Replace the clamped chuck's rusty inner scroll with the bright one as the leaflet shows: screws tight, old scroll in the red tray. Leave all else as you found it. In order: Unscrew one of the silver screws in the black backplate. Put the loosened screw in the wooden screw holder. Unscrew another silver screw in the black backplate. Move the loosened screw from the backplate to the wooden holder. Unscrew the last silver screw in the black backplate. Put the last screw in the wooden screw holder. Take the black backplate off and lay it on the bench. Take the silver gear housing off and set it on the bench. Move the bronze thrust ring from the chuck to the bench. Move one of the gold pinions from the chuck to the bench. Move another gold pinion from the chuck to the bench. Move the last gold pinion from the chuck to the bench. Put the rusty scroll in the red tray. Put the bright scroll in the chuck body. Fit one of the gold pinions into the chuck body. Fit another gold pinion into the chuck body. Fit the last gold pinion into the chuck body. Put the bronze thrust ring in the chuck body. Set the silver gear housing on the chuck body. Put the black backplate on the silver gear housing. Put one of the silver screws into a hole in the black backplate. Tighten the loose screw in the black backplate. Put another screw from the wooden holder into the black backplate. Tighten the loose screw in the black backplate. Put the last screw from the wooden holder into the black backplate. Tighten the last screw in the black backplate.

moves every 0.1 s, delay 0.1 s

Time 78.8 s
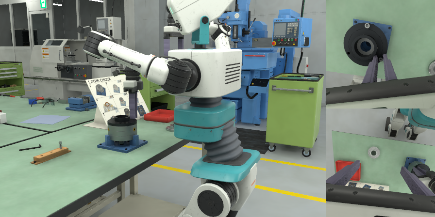C511 R510520657500600500450500413128e572484686 L463579609500600500541500591017e439498540

L500500501500559500500
L500501500500559500500
L500501500500559500500
L500500500500559500500
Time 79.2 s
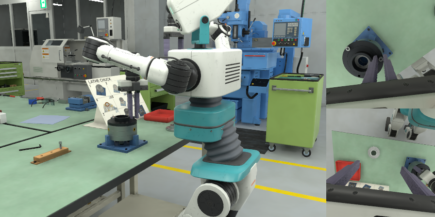C511 R510520657500600500450500413128e572484686 L463580609500600500593500536017e438501540

L500500500500559500500e499506501
L500500500500560500500
L500500500500560500500
L500500500500559500500
